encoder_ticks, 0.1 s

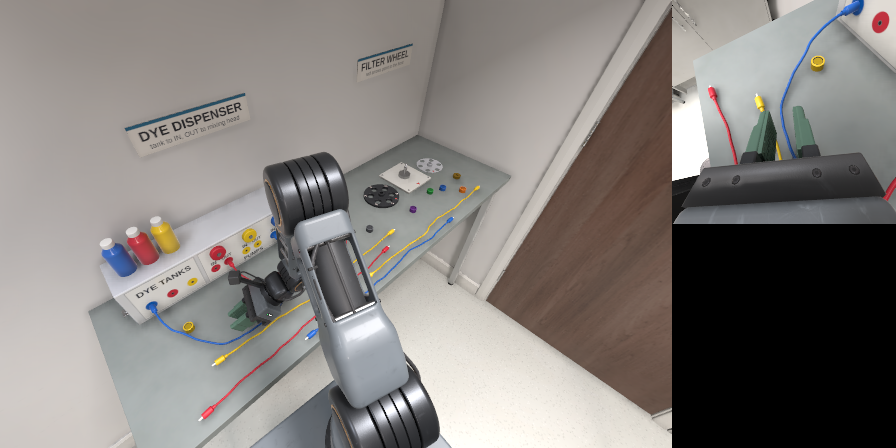R joints 11 42 124 83 58 18, 440 86 69, 19 82 -55, 97 -23 -1, 24. Torso joints 515. Base. Camera 5 117 747, 57 -43 -70, -60 -80 0
2175,2523,3461,2988,2704,2247,24,515,0,0,2048

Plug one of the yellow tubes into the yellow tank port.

2157,2556,3426,2858,2731,2231,24,515,0,0,2048
